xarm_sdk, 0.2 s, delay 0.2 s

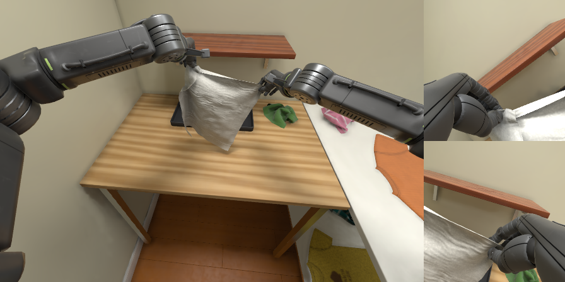R 681 -97 1152, 35 45 -82, 94 -13 33, 0, tips 15 47 99, 22 49 106, 3 45 104, -11 42 102, -24 43 92. L 684 120 1226, 43 -7 -90, -90 -4 -43, 0, tips 14 -40 101, 16 -48 105, 3 -47 104, -10 -43 102, -23 -45 92. Base. Head 6 45. Camera 136 8 1452, 71 7 -70, 10 -100 0
right.set_servo_cartesian([681.4, -97.2, 1152.1, 158.1, -27.8, 92.9])
right.set_gripper_position(0)
right.move_thumb(14.6, 46.8, 99.4)
right.move_index(21.9, 48.5, 105.9)
right.move_middle(3.2, 45.5, 103.6)
right.move_ring(-10.6, 41.6, 102.3)
right.move_little(-23.6, 42.9, 91.9)
left.set_servo_cartesian([683.9, 120.2, 1226.3, -154.3, -4.8, -89.9])
left.set_gripper_position(0)
left.move_thumb(13.7, -40.3, 101.0)
left.move_index(16.5, -48.1, 105.0)
left.move_middle(3.1, -47.1, 104.4)
left.move_ring(-10.5, -42.7, 102.1)
left.move_little(-22.6, -44.9, 91.8)
base.move(0.0, 0.0, 0.0)
head.move(5.6, 44.6)

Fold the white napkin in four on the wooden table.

right.set_servo_cartesian([672.7, -113.0, 1197.8, 155.2, -17.0, 95.5])
right.move_thumb(15.8, 60.0, 91.5)
right.move_index(16.8, 31.8, 98.4)
right.move_middle(4.1, 41.3, 101.7)
right.move_ring(-10.6, 41.5, 102.3)
right.move_little(-23.5, 42.9, 91.9)
left.set_servo_cartesian([674.9, 130.4, 1219.0, -155.1, -4.9, -91.6])
left.move_thumb(16.2, -58.3, 90.8)
left.move_index(16.5, -32.2, 98.1)
left.move_middle(4.3, -41.6, 101.8)
left.move_ring(-10.5, -43.4, 102.0)
left.move_little(-22.6, -44.8, 91.8)
base.move(0.3, 0.0, 0.0)
head.move(5.6, 44.8)
